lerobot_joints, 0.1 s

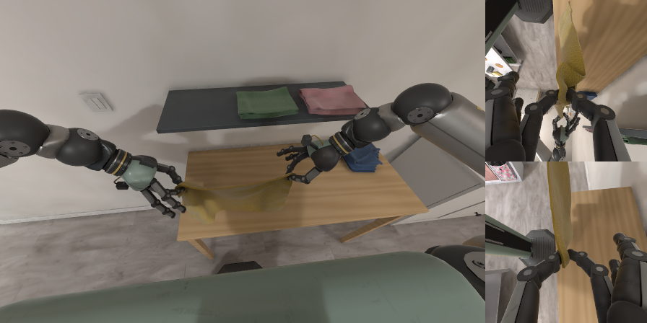R joints 53 74 -40 132 -74 23 151, 389 -188 342, 1 61 -79, 100 -1 0, 0, tips 0 -9 145, 23 78 145, 0 7 148, -23 78 145. L joints 105 75 -100 136 -55 22 -20, 384 154 341, 0 -61 -79, 100 1 -1, 0, tips 0 7 144, 23 -78 145, 0 -5 148, -23 -78 145. Torso joints 826. Base. Head -6 52. Camera 129 -8 766, 61 -6 -79, -10 -99 0
{"right_j1.pos": 52.7, "right_j2.pos": 73.9, "right_j3.pos": -39.9, "right_j4.pos": 132.4, "right_j5.pos": -74.0, "right_j6.pos": 22.6, "right_j7.pos": 151.4, "right_grip.pos": 0, "right_thumb_x.pos": 0.0, "right_thumb_y.pos": -8.5, "right_thumb_z.pos": 145.3, "right_index_x.pos": 23.0, "right_index_y.pos": 77.7, "right_index_z.pos": 144.8, "right_middle_x.pos": 0.0, "right_middle_y.pos": 6.6, "right_middle_z.pos": 148.2, "right_ring_x.pos": -23.0, "right_ring_y.pos": 77.9, "right_ring_z.pos": 145.2, "left_j1.pos": 104.5, "left_j2.pos": 74.6, "left_j3.pos": -99.9, "left_j4.pos": 135.6, "left_j5.pos": -55.1, "left_j6.pos": 22.1, "left_j7.pos": -20.0, "left_grip.pos": 0, "left_thumb_x.pos": 0.0, "left_thumb_y.pos": 7.2, "left_thumb_z.pos": 144.2, "left_index_x.pos": 23.0, "left_index_y.pos": -77.6, "left_index_z.pos": 145.3, "left_middle_x.pos": 0.0, "left_middle_y.pos": -5.5, "left_middle_z.pos": 148.3, "left_ring_x.pos": -23.0, "left_ring_y.pos": -77.8, "left_ring_z.pos": 145.4, "t1.pos": 826.0, "forward.pos": 0.0, "left.pos": 0.0, "turn_left.pos": 0.0, "pan.pos": -6.0, "tilt.pos": 52.0}

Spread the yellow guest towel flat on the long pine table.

{"right_j1.pos": 52.8, "right_j2.pos": 73.9, "right_j3.pos": -39.9, "right_j4.pos": 132.3, "right_j5.pos": -74.1, "right_j6.pos": 22.7, "right_j7.pos": 151.4, "right_grip.pos": 0, "right_thumb_x.pos": 0.0, "right_thumb_y.pos": 18.3, "right_thumb_z.pos": 129.5, "right_index_x.pos": 23.0, "right_index_y.pos": 77.5, "right_index_z.pos": 145.0, "right_middle_x.pos": 0.0, "right_middle_y.pos": -34.1, "right_middle_z.pos": 119.1, "right_ring_x.pos": -23.0, "right_ring_y.pos": 77.7, "right_ring_z.pos": 145.3, "left_j1.pos": 104.5, "left_j2.pos": 74.6, "left_j3.pos": -99.9, "left_j4.pos": 135.7, "left_j5.pos": -55.0, "left_j6.pos": 22.1, "left_j7.pos": -20.1, "left_grip.pos": 0, "left_thumb_x.pos": 0.0, "left_thumb_y.pos": -17.8, "left_thumb_z.pos": 129.9, "left_index_x.pos": 23.0, "left_index_y.pos": -77.3, "left_index_z.pos": 145.4, "left_middle_x.pos": 0.0, "left_middle_y.pos": 35.4, "left_middle_z.pos": 117.9, "left_ring_x.pos": -23.0, "left_ring_y.pos": -77.7, "left_ring_z.pos": 145.4, "t1.pos": 826.0, "forward.pos": 0.0, "left.pos": 0.0, "turn_left.pos": 0.0, "pan.pos": -5.9, "tilt.pos": 51.9}
